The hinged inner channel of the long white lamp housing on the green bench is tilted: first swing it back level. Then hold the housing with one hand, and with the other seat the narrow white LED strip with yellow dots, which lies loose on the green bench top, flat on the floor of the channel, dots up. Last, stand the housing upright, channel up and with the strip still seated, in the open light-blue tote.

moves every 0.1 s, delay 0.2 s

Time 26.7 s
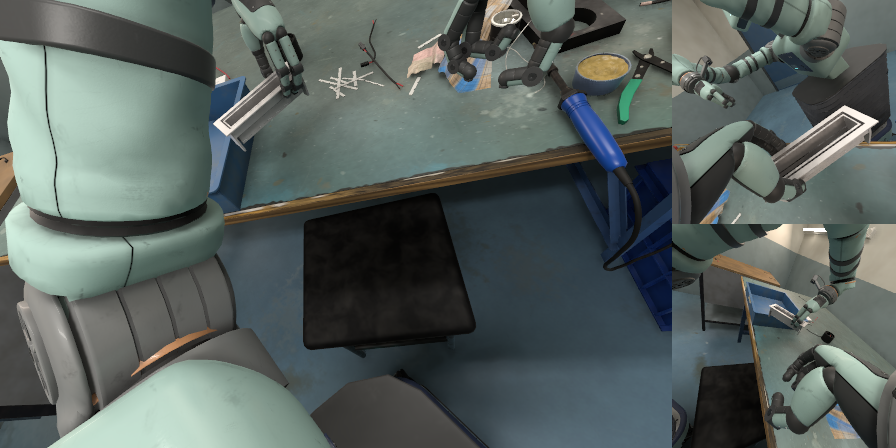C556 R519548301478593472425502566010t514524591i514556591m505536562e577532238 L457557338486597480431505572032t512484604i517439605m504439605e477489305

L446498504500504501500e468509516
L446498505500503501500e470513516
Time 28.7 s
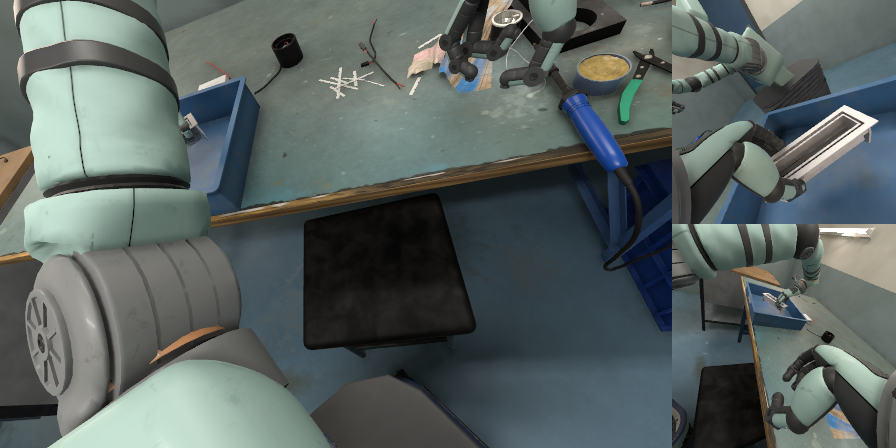C556 R519548301478593472425502566010t514524591i514556591m505536562e577532237 L404570344482597483440502580032t512484604i517439605m504439605e445505321

L500510498
L500507499
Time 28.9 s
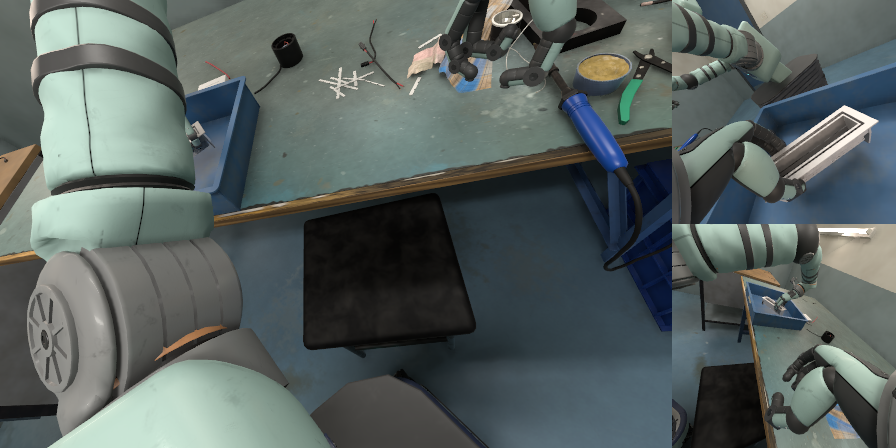C556 R519548301478593472425502566010t514524591i514556591m505536562e577532237 L404575344482597484440502580032t512484604i517439605m504439605e446507322

L500504499
hold
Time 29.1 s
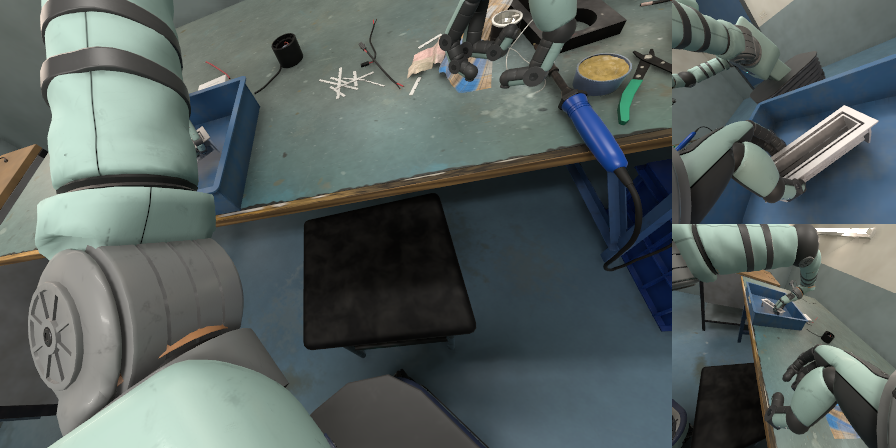C556 R519548301478593472425502566010t514524591i514556591m505536562e578532237 L404578344482597484440501580032t512484604i517439605m504439605e446509322

hold
hold
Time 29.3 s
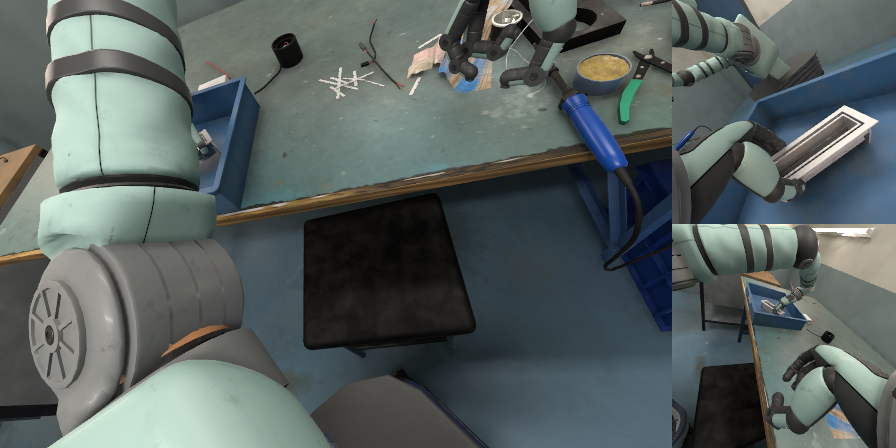C556 R519548301478593472425502566010t514524591i514556591m505536562e578532237 L404579344482597485440501580032t512484604i517439605m504439605e446510323

L501498498
L501499498t502486497i500509498m500505498
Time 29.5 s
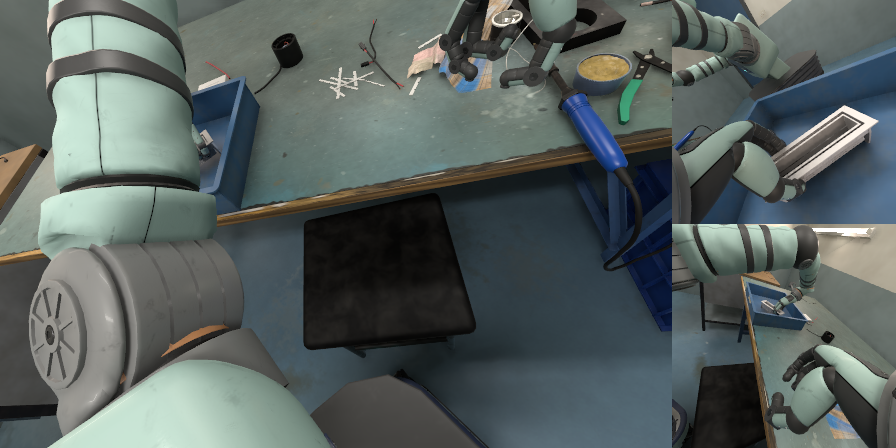C556 R519548301478593472425502566010t514524591i514556591m505536562e578532237 L404579344482597485440501580032t512484604i517439605m504439605e446510323

L500499499t501495500i500503500m500502500
Lt500501500i500499500m500499500
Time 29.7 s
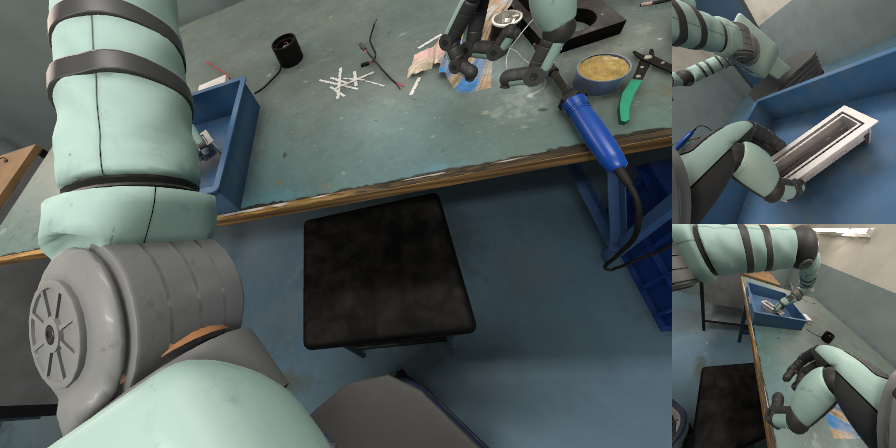C556 R519548301478593472425502566010t514524591i514556591m505536562e578532237 L404580344482597485440501580032t512484604i517439605m504439605e446510323

L500498498i500499500m500498500
Lt500501500i500499500m500498500
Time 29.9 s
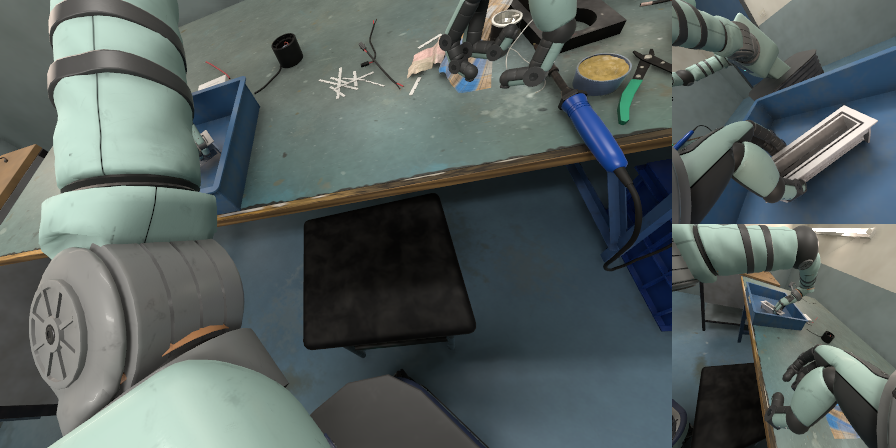C556 R519548301478593472425502566010t514524591i514556591m505536562e577532237 L404580344482597485440501580034t513485604i517438605m504439605e446510323

Lt500502500i500498500m500498500
Lt500505500i500494500m500493500
